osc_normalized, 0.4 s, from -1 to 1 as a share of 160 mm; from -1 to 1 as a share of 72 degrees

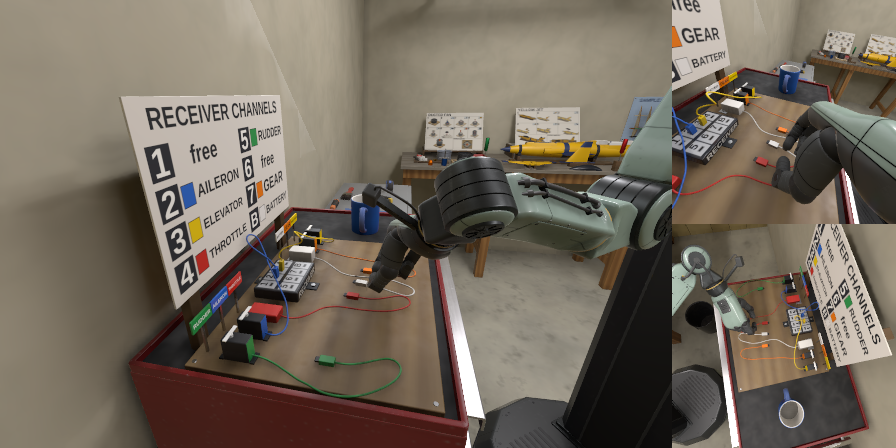R 659 -142 45, 36 -27 -89, -61 -80 0, 4, tips 22 40 129, 24 73 131, 8 53 89, -13 48 80. Camera 888 269 345, -33 -86 -38, -93 37 -2

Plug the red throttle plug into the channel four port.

[0.027, -0.018, -0.112, -0.005, -0.006, -0.011, 0.93, 0.000, 0.000, 0.000, 0.000, 0.000, 0.000, 0.000, 0.000, 0.000, 0.000, 0.000, 0.000]
